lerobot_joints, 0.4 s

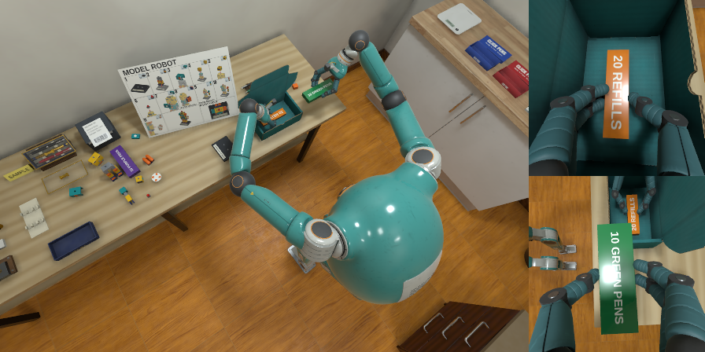R joints 88 52 -14 84 87 -111 45, 584 -188 944, 3 46 -89, 100 -1 2, 45, tips 0 -31 146, 12 30 147, -12 31 146. L joints 95 40 -48 68 91 -73 38, 646 9 803, 7 -56 -82, -99 3 -10, 27, tips 0 24 145, 12 -19 147, -12 -23 146. Torso joints 352. Base. Camera 135 477 1877, 25 -25 -94, -56 -83 7
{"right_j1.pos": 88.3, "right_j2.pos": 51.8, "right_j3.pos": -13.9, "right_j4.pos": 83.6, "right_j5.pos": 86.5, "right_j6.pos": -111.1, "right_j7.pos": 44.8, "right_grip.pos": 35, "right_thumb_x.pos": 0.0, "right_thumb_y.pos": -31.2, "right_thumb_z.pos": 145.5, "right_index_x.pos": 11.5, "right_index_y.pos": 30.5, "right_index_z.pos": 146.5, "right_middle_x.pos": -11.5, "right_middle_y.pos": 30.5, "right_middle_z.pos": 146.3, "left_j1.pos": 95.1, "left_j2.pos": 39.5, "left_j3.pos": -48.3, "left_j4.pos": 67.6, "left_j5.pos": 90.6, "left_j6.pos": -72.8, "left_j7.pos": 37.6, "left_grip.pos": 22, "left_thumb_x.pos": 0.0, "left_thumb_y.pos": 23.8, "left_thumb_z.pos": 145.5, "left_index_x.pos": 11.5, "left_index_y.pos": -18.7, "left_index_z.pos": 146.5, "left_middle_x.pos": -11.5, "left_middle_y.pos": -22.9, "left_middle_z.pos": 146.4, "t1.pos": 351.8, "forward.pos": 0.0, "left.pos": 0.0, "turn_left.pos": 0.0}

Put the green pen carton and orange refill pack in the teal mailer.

{"right_j1.pos": 88.3, "right_j2.pos": 51.8, "right_j3.pos": -13.9, "right_j4.pos": 83.6, "right_j5.pos": 86.5, "right_j6.pos": -111.2, "right_j7.pos": 44.8, "right_grip.pos": 24, "right_thumb_x.pos": 0.0, "right_thumb_y.pos": -20.7, "right_thumb_z.pos": 142.7, "right_index_x.pos": 11.5, "right_index_y.pos": 22.1, "right_index_z.pos": 145.4, "right_middle_x.pos": -11.5, "right_middle_y.pos": 21.9, "right_middle_z.pos": 144.5, "left_j1.pos": 94.8, "left_j2.pos": 39.4, "left_j3.pos": -48.3, "left_j4.pos": 67.4, "left_j5.pos": 90.4, "left_j6.pos": -72.6, "left_j7.pos": 37.4, "left_grip.pos": 10, "left_thumb_x.pos": 0.0, "left_thumb_y.pos": 12.7, "left_thumb_z.pos": 141.4, "left_index_x.pos": 11.5, "left_index_y.pos": -9.7, "left_index_z.pos": 143.5, "left_middle_x.pos": -11.5, "left_middle_y.pos": -15.8, "left_middle_z.pos": 145.2, "t1.pos": 351.7, "forward.pos": 0.0, "left.pos": 0.0, "turn_left.pos": 0.0}
